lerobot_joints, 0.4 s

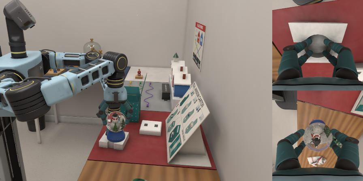R joints 107 56 -91 100 -79 101 -138, 474 -258 1062, 0 0 -100, 100 5 0, 65, tips 19 -40 131, 19 41 131, -19 41 131, -19 -40 131. L joints 91 8 -111 81 94 -69 -35, 464 -13 839, 0 0 -100, 30 95 1, 28, tips 18 23 131, 19 -22 130, -19 -21 130, -19 22 130. Torso joints 683. Base. Camera 481 -1045 1466, 8 94 -34, 100 -8 2
{"right_j1.pos": 106.9, "right_j2.pos": 55.9, "right_j3.pos": -91.4, "right_j4.pos": 100.0, "right_j5.pos": -78.8, "right_j6.pos": 100.6, "right_j7.pos": -137.9, "right_grip.pos": 58, "right_thumb_x.pos": 18.8, "right_thumb_y.pos": -39.5, "right_thumb_z.pos": 130.5, "right_index_x.pos": 18.6, "right_index_y.pos": 41.2, "right_index_z.pos": 131.3, "right_middle_x.pos": -18.6, "right_middle_y.pos": 41.2, "right_middle_z.pos": 131.3, "right_ring_x.pos": -18.6, "right_ring_y.pos": -39.8, "right_ring_z.pos": 131.0, "left_j1.pos": 91.0, "left_j2.pos": 8.3, "left_j3.pos": -111.2, "left_j4.pos": 81.2, "left_j5.pos": 94.0, "left_j6.pos": -69.4, "left_j7.pos": -35.2, "left_grip.pos": 25, "left_thumb_x.pos": 18.1, "left_thumb_y.pos": 22.7, "left_thumb_z.pos": 130.5, "left_index_x.pos": 18.6, "left_index_y.pos": -21.6, "left_index_z.pos": 130.2, "left_middle_x.pos": -18.6, "left_middle_y.pos": -21.2, "left_middle_z.pos": 130.1, "left_ring_x.pos": -18.6, "left_ring_y.pos": 21.9, "left_ring_z.pos": 130.1, "t1.pos": 683.1, "forward.pos": 0.0, "left.pos": 0.0, "turn_left.pos": 0.0}

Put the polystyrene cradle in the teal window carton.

{"right_j1.pos": 107.2, "right_j2.pos": 55.8, "right_j3.pos": -91.1, "right_j4.pos": 99.9, "right_j5.pos": -78.6, "right_j6.pos": 101.1, "right_j7.pos": -137.8, "right_grip.pos": 44, "right_thumb_x.pos": 18.7, "right_thumb_y.pos": -15.5, "right_thumb_z.pos": 126.0, "right_index_x.pos": 18.6, "right_index_y.pos": 5.6, "right_index_z.pos": 123.3, "right_middle_x.pos": -18.6, "right_middle_y.pos": 5.6, "right_middle_z.pos": 123.3, "right_ring_x.pos": -18.6, "right_ring_y.pos": -4.7, "right_ring_z.pos": 122.3, "left_j1.pos": 98.6, "left_j2.pos": 10.5, "left_j3.pos": -107.3, "left_j4.pos": 85.3, "left_j5.pos": 99.6, "left_j6.pos": -75.3, "left_j7.pos": -35.0, "left_grip.pos": 39, "left_thumb_x.pos": 19.4, "left_thumb_y.pos": 29.1, "left_thumb_z.pos": 132.0, "left_index_x.pos": 18.6, "left_index_y.pos": -30.4, "left_index_z.pos": 132.3, "left_middle_x.pos": -18.6, "left_middle_y.pos": -32.5, "left_middle_z.pos": 132.3, "left_ring_x.pos": -18.6, "left_ring_y.pos": 29.7, "left_ring_z.pos": 132.0, "t1.pos": 680.9, "forward.pos": 0.0, "left.pos": 0.0, "turn_left.pos": 0.0}
